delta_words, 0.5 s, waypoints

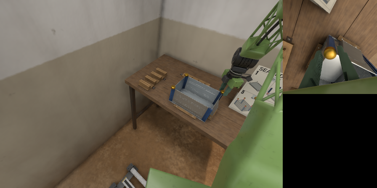R 502 582 560, 0 100 -1, 4 -1 -100, 36. Camera 706, 0 73 69, 100 0 0

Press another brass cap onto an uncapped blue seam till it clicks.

R up 13
